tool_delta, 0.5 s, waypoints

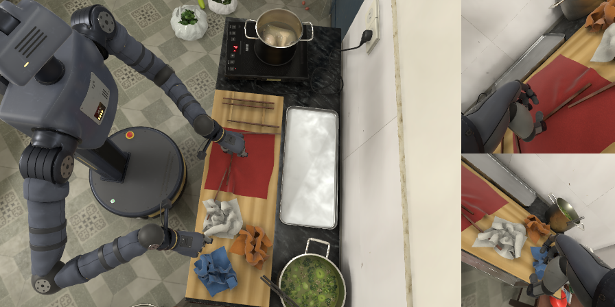R -111 1135 55, 0 100 0, 99 0 -14, 31, tips 17 14 110, 16 77 109, 6 43 75, -10 40 66, -22 39 60. L 30 1217 389, 9 100 -2, -96 9 27, 7, tips 18 -31 106, 18 -63 108, 6 -43 74, -10 -40 66, -22 -39 59. Base. Camera 2007, 1 95 31, 100 -1 0

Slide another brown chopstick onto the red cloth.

R509502502499500501479t501515496i502486499m500500500r500501500l500500500 L474488502499503536501t500500500i500500500m500500500r500500500l501500499 B500500500
